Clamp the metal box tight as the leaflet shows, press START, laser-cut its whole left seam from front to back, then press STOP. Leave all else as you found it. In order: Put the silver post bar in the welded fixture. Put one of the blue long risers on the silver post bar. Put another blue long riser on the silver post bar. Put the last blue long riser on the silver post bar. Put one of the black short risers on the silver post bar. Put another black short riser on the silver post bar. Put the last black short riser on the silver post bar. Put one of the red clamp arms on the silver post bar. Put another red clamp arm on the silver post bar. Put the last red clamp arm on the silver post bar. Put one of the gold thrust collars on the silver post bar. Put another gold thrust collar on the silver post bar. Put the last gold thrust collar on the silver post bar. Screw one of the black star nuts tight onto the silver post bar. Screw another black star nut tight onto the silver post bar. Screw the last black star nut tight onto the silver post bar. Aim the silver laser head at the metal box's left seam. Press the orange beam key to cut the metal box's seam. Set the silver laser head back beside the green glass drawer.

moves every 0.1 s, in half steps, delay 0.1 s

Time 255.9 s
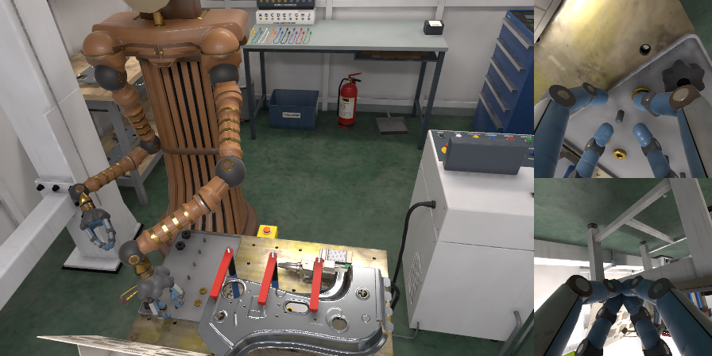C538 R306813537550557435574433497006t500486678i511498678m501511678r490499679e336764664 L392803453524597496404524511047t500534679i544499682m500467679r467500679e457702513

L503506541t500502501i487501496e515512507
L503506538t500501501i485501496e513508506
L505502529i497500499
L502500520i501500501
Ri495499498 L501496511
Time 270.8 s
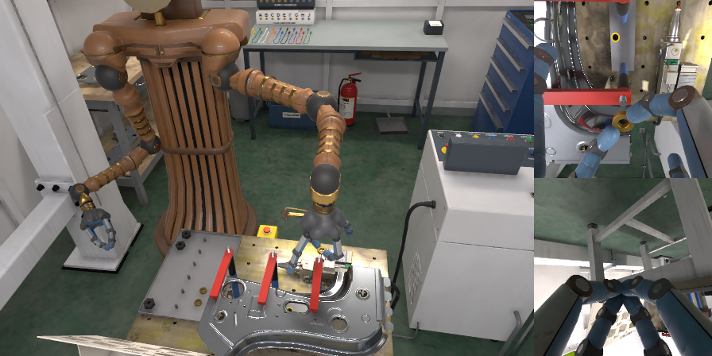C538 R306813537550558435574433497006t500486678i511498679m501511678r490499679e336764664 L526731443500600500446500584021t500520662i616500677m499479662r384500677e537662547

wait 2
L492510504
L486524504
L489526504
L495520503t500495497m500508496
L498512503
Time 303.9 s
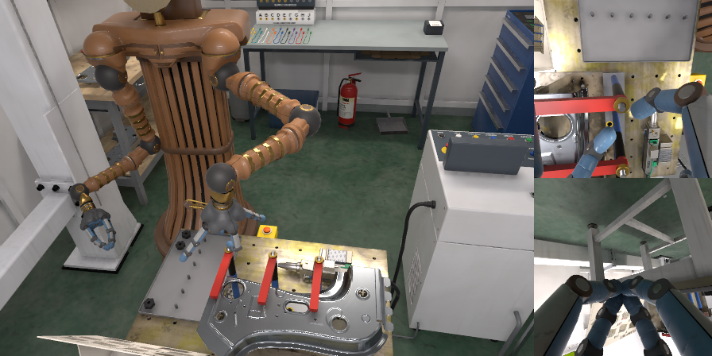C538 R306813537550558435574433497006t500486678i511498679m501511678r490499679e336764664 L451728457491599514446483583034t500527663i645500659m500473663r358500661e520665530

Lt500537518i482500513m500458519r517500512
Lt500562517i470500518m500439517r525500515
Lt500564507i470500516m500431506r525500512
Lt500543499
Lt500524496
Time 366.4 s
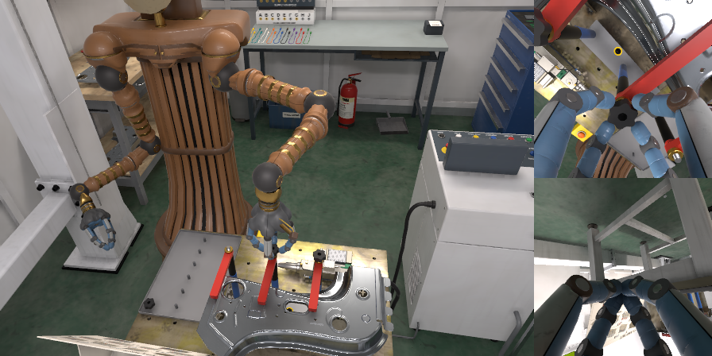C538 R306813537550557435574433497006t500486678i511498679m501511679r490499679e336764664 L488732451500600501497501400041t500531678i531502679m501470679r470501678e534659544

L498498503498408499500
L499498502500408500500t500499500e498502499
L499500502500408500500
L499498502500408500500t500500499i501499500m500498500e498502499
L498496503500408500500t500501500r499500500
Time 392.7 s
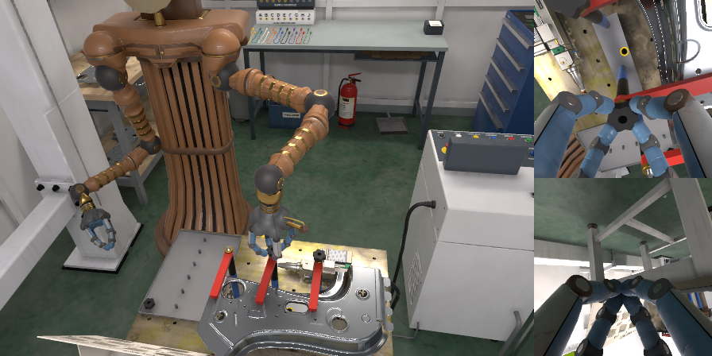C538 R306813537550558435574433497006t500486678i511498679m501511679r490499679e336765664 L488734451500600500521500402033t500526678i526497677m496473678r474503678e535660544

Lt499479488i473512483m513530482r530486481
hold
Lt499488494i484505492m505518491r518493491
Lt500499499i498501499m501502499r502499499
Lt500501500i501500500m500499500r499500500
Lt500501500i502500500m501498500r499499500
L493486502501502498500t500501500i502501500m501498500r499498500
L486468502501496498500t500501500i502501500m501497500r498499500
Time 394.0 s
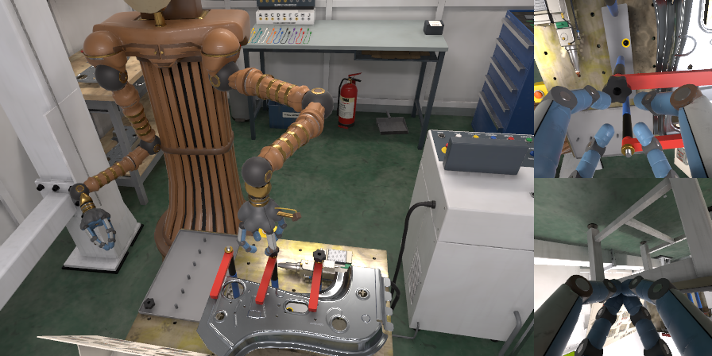C538 R306813537550557435574433497006t500486678i511498679m501511679r490499679e336764664 L478727451500600500557500418049t500534678i535499678m499466679r466501678e531656540

L425498507500420500500e471500469
L427496506500420500500e468502467
L427498506500420500500e468500470
L427498506500422500500e465502467
L427496506502422501500e465500470
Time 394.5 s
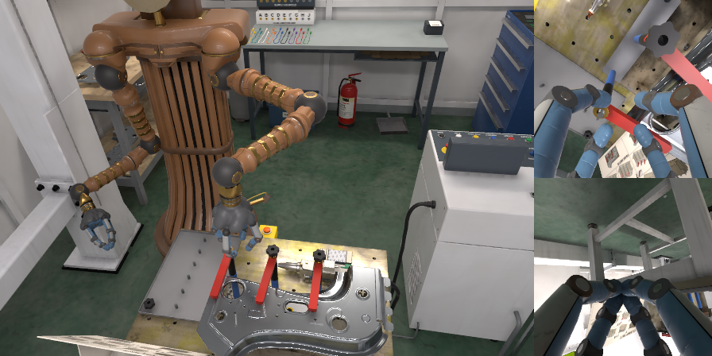C538 R306813537549558435574433497006t500486678i511498679m501511679r490499679e336764664 L458728452500600500598500480049t500534679i535500679m500466678r465500679e523656532

L427498506502420501500e462502467
L427498506500420500500e462504467
L427496506500420500500e461500472
L427498506500420500500e456502468
L427498506500422500500e456504468
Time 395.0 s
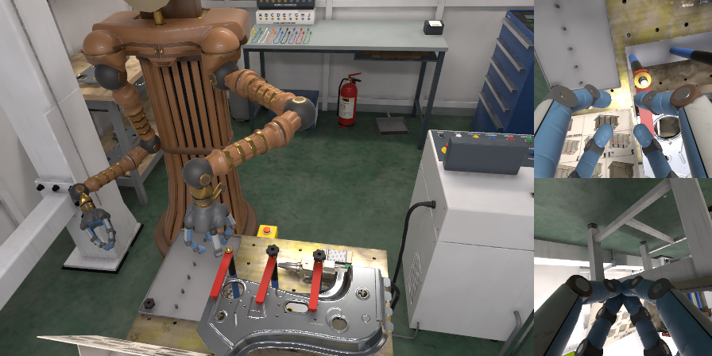C538 R306813537550558435574433497006t500486678i511498679m501511679r490499679e336764664 L438728453500600501584500554049t500534679i535500679m500466678r465500679e512656523

Rm500496498 L427496506499422502500e455502470
L427498506499420502500e454502471
Re500504497 L427500506500420500500e451500471
L427498506500422500500e450498473
L427496506500422500500e446502472
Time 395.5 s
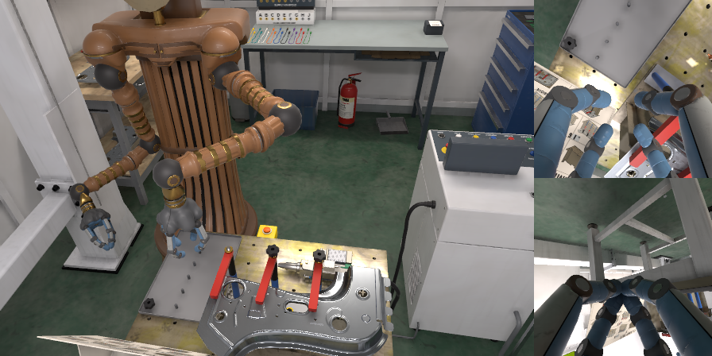C538 R306813537549558435574433497006t500486678i511498679m501511679r490499679e336764664 L417728454500600500524500597049t500534679i535500679m500466678r465500679e499655516

L427496506499420502500e447504473
Re497500498 L428498504499420502500e447500476
L429500505500420500500e446502478
Re498506499 L431502507500420500500e445504479
L435504505499422502500e448504482
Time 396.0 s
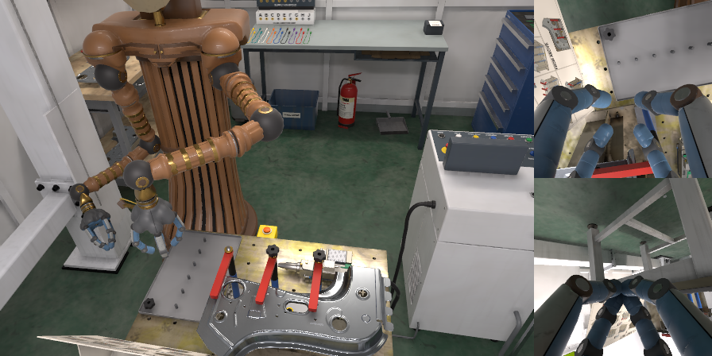C538 R306813537550557435574433497006t500486678i511498679m501511679r490499679e336764664 L397727455500600501450499586049t500534679i535500679m500466678r465500679e484655509

L439510506499422502500e451512484
L445512505500420500500e453510486
L449520506500420500500e457510489
L451532504497428500500
L449548503497442500500
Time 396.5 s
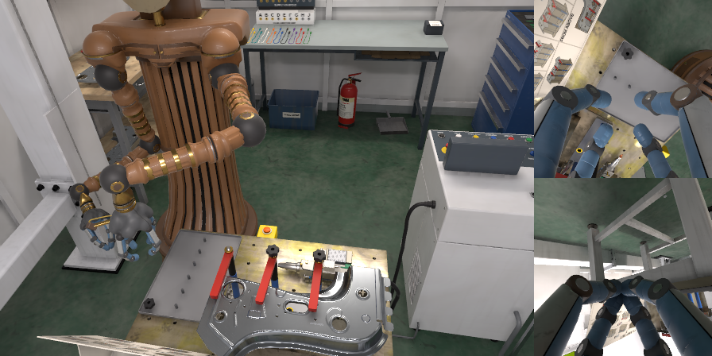C538 R306813537550557435574433497006t500486678i511498679m501511679r490499679e336764664 L381732456500600501404500528049t500534679i535500679m500466678r465500679e471658506

Rm499496498 L449570506500462500500
L461598505500482500500e457554496
L473618504499496502500e470564502
L489626504e476568504
L498628503e483570509
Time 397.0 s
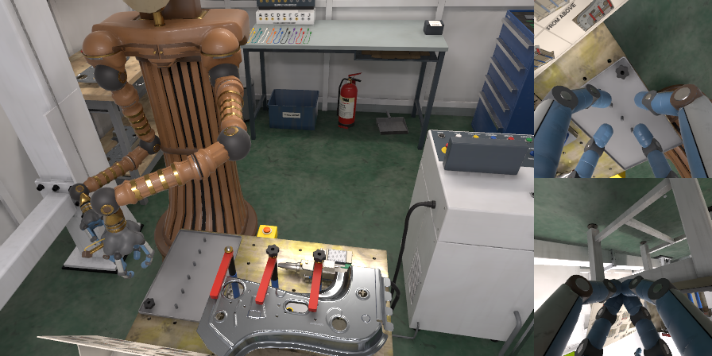C538 R306813537550557435574433497006t500486678i511498679m501511679r490499679e336764664 L371757456500600501400500503049t500534679i535500679m500466678r465500679e461673505

L502626501e481570511
L503618502e480568512
L503600502e480558512
L502576501e484542510
L502548501
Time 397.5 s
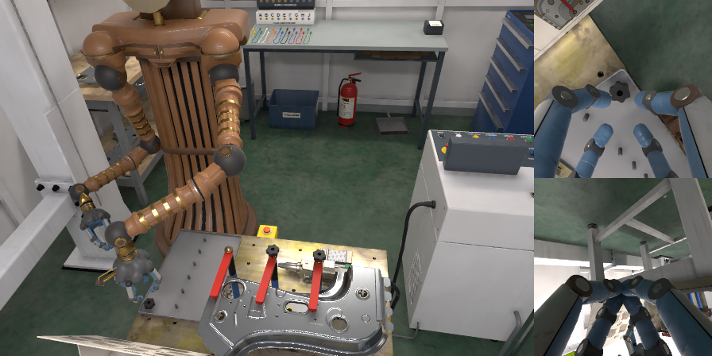C538 R306813537550557435574433497006t500486678i511498679m501511679r490499679e336764664 L370789456500600501400500504049t500534679i535500679m500466678r465500679e455689508

L502524501
L502508501
hold
hold
hold
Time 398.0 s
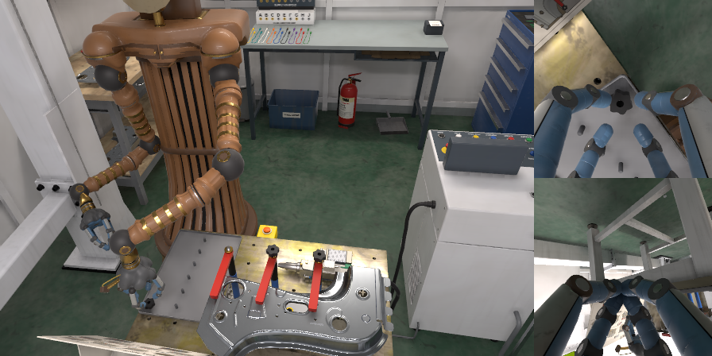C538 R306813537550557435574433497006t500486678i511498679m501511679r490499679e336764664 L370794456500600500400500504049t500534679i535500679m500466678r465500679e455691509

hold
L504500501
hold
hold
L502498501
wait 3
L503514500
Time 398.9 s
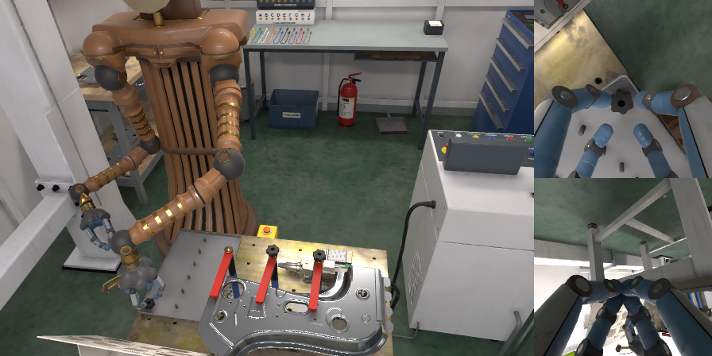C538 R306813537550557435574433497006t500486678i511498679m501511679r490499679e336764664 L371794456500600500400500504049t500534679i535500679m500466678r465500679e455691509

L503528500
L502532501498498499500
L502526501
L502524501
L502520501e492506504
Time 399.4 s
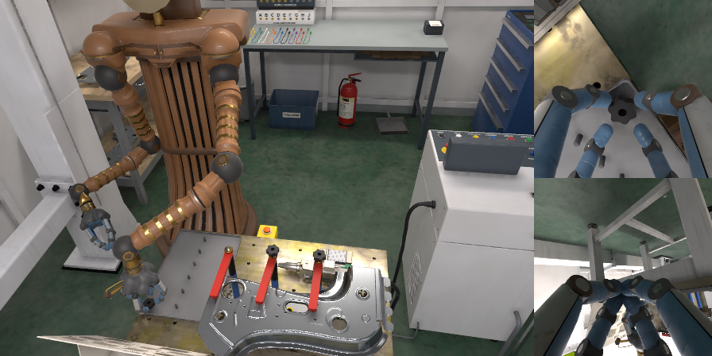C538 R306813537550557435574433497006t500486678i511498679m501511679r490499679e336764664 L371802456500600500400500503049t500534679i535500679m500466678r465500679e453696510

L502510501
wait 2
Lt500497500i498500500m500502500r503500500
Lt500496500i496500500m500504500r504500500
Lt500496500
Lt500501500i496500500m500504500r504500500
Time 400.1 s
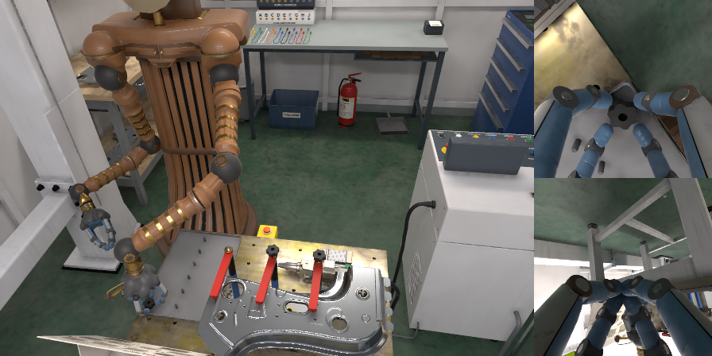C538 R306813537550557435574433497006t500486678i511498679m501511679r490499679e336764664 L371804456500600500400500503045t500532679i532500679m500468679r468500679e452696510

Lt500501500i496500500m500504500r504500500
Li496500500m500504500r504500500
Li500499500m500505500r505500500
Lt500498499i497500499m500502499r502500499
Lt500494497i492500496m500507496r508500496
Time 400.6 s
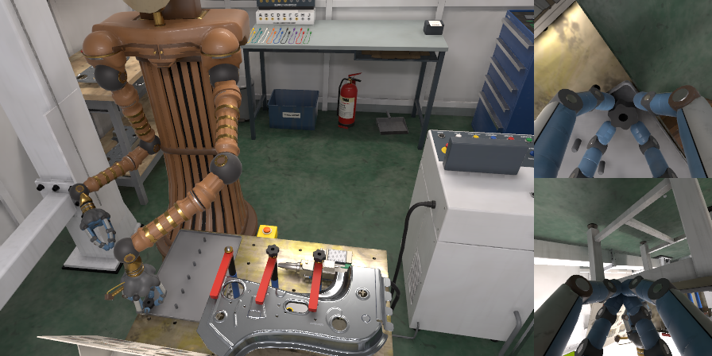C538 R306813537550557435574433497006t500486678i511498679m501511679r490499679e336764664 L371804456500600500400500503041t500533679i530500679m500472679r472500679e452696510

L499496502t500490496i485500493m500513493r513500493
L500482503500502500500t500488495i482499491m500516492r517499491
L500462503
L502438501
L502416501e517458488
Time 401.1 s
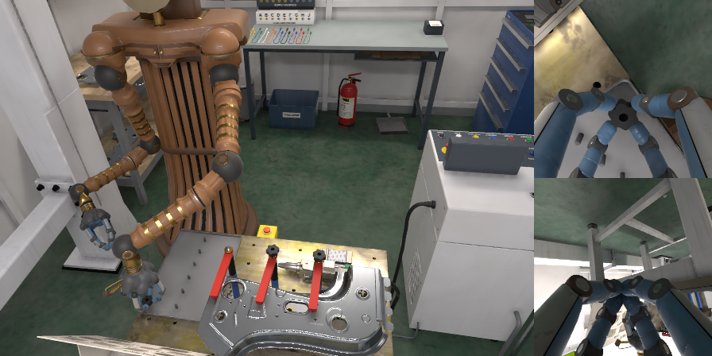C538 R306813537550557435574433497006t500486678i511498679m501511679r490499679e336764664 L371796456500600499400500504035t500529677i528501678m500474677r473500678e455692509

L502392501e520442485
L499376502i483498491e520434485
L499368502e516434487
L502368501e512434489
L502368501e512430492
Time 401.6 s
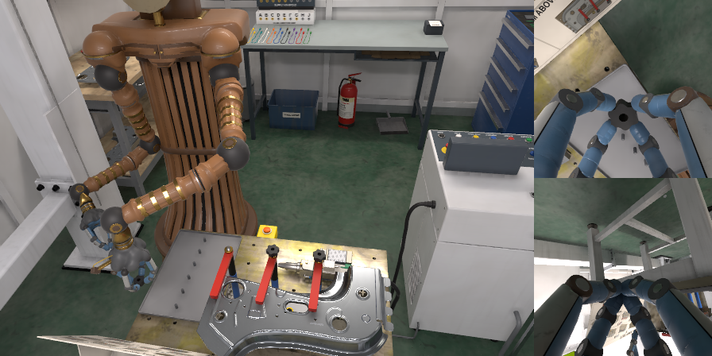C538 R306813537550557435574433497006t500486678i511498679m501511679r490499679e336764664 L371763456500600499400500504035t500529677i527501678m500474677r473500678e462674505

L503368502e506432492
L513368503e517436498
Re498500496 L529374502503498500500i483497492m499514493e527438501
L560392504503492500500e551446507
Re498496496 L589414507503488500500e576456517
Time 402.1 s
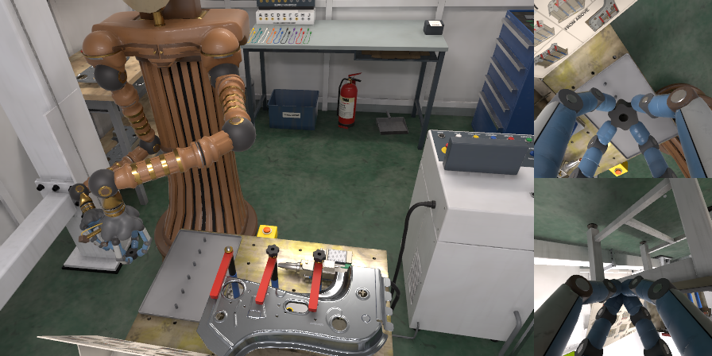C538 R306813537550557435574433497006t500486678i511498679m501511679r490499679e336764664 L378730456500600499400500502035t500529677i527500678m500474677r473500678e471656506

L615446507502486501500e593472525
L626476508503484500500e604490534
Re500500497 L633492509503482500500e601500540
L632496508503482500500e598498544
L632502510503484500500e594506549
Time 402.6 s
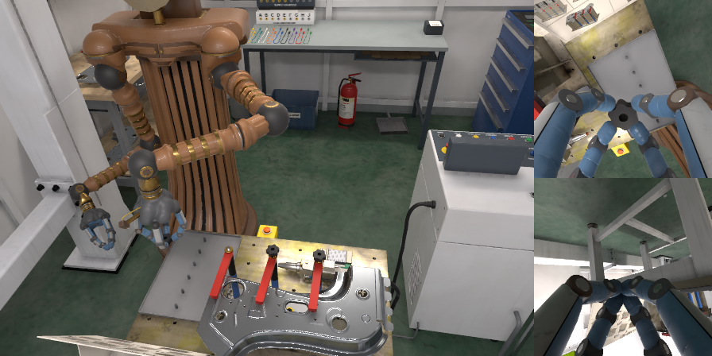C538 R306813537550557435574433497006t500486678i511498679m501511679r490499679e336765664 L412723458499600500401499486035t500529677i527500678m500474677r473500678e499652516

L631496509501484498500e590500554
Rm500496498 L628498509501484498500e585500557
L621498509503486500500e575502554
Re498498496 L605498506501488498500e560504547
L582500506500490500500i483496491r516499492e545500540
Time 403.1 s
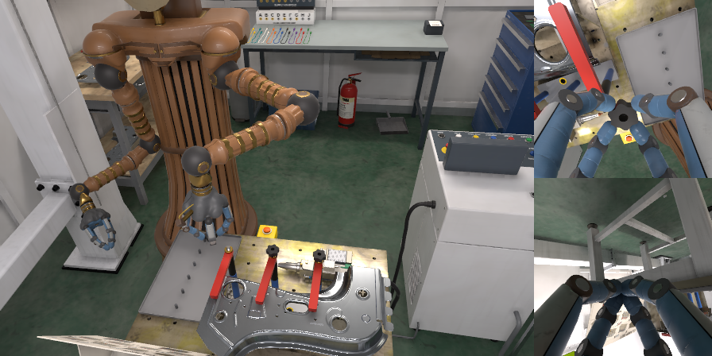C538 R306813537550557435574433497006t500486678i511498679m501511679r490499679e336763663 L446722460499600500404499473035t500529677i527500678m500474677r473500678e522652531

Re498510499 L553500507501492498500
L530494504e513496513
Re498492496 L512496502e503506502
Le498508499
Re500496497
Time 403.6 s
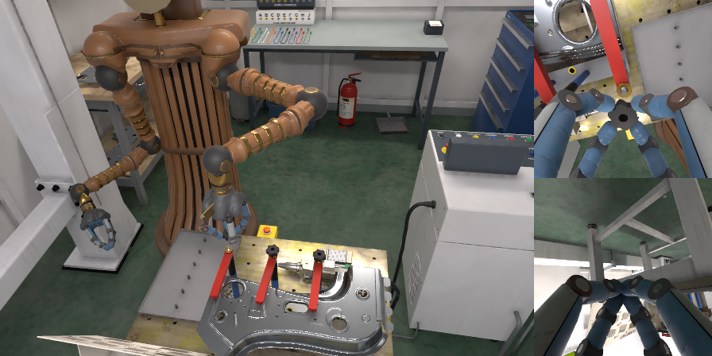C538 R306813537550557435574433497006t500486678i511498679m501511679r490499679e336765664 L454722460499600500405499470035t500528677i527499678m499473678r473500678e526652536

hold
hold
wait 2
L498496503
hold
L498498503
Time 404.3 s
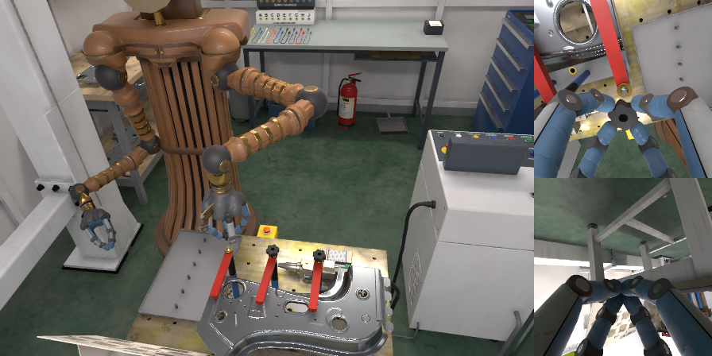C538 R306813537550558435574433497006t500486678i511498679m501511679r490499679e336764664 L454723460500600501405500470035t500528677i527499678m499473678r473500678e526652535

L498498503
Lr516498492
Rm499496498
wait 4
L496504499500492500500
L495510496500484500500
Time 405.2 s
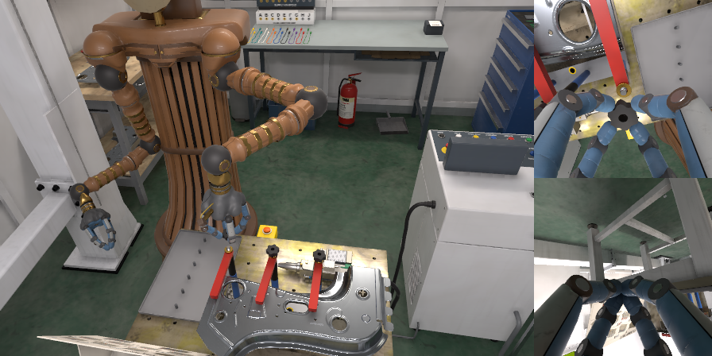C538 R306813537550557435574433497006t500486678i511498679m501511679r490499679e336764664 L454723460500600501405500467035t500528677i527499678m499473678r473499678e526652535

L494514495500478500500
L494516495500476500500
L494516498500480500500
L496514499498488499500
L496514499498494499500
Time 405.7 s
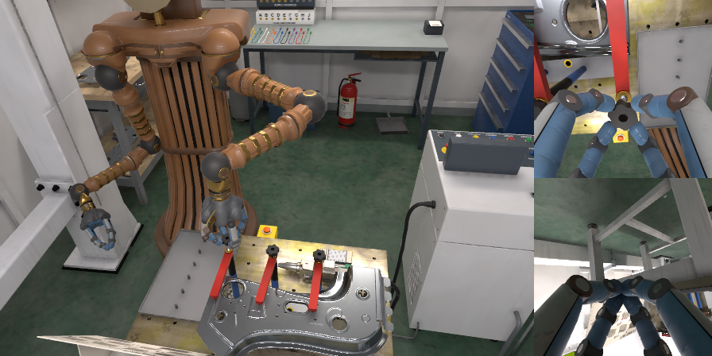C538 R306813537550558435574433497006t500486678i511498679m501511679r490499679e336764664 L453728459500600501413500451035t500528677i527499678m499473678r473499678e525655534

L497514500
L499512502
L498508503
L498508503
L498508503t500493497i482497491m500515493r517498492
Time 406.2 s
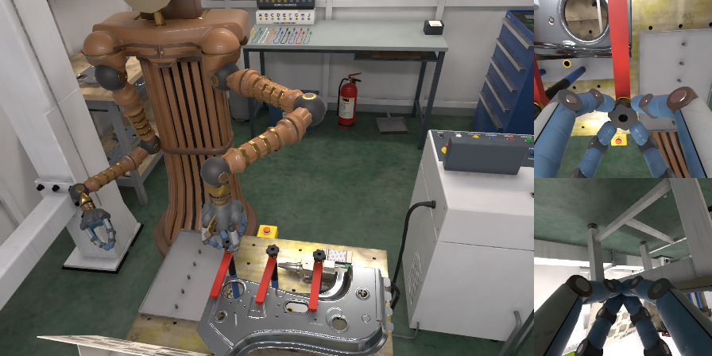C538 R306813537550558435574433497006t500486678i511498679m501511679r490499679e336764664 L452731458500600500413500450035t500528677i527499678m499473678r473499678e524657533

hold
hold
hold
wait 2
L499496502500526500500
L499496502500554500500e498500499
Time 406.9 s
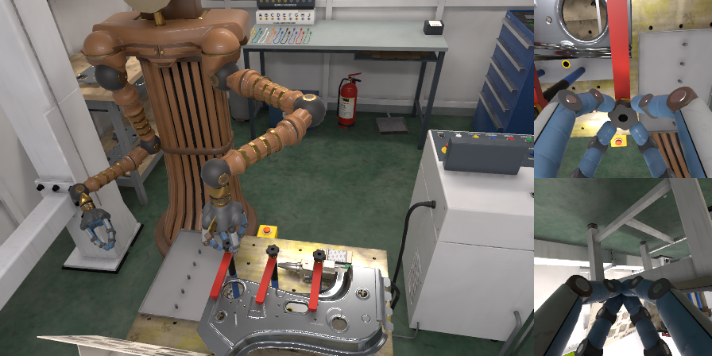C538 R306813537550558435574433497006t500486678i511498679m501511679r490499679e336764664 L452732458500600500412500452036t500528677i527499678m499473678r473499678e524658534

L498496503500574500500
L498498503500586500500e500498500
L498498503499592502500
L499496504500594500500e500498500
L500496503500596500500
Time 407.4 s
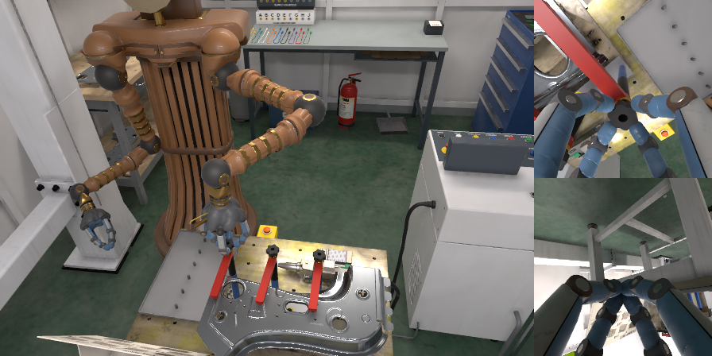C538 R306813537550558435574433497006t500486678i511498679m501511679r490499679e336764664 L452732458499600500404499527036t500528677i527499678m499473678r473499678e525658534

L498498503500596500500e498502499
L498496503500594500500t499494497m501516492r517497491
L498496503500594500500e498500499
L498498503500594500500
L498496503498594499500t499494497m501515493e498500499
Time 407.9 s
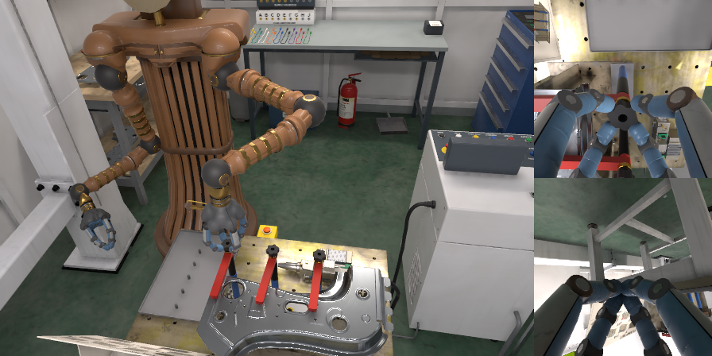C538 R306813537550558435574433497006t500486678i511498679m501511679r490499679e336764664 L452732458499600500463499593036t500528677i527499678m499473678r473499678e525658534

L498496503500594500500t499494497e498494496
L499498502500594500500
L498496503500594500500m500516493e498500499
L499496504500594500500m500517492
L498498503500594500500e498502499
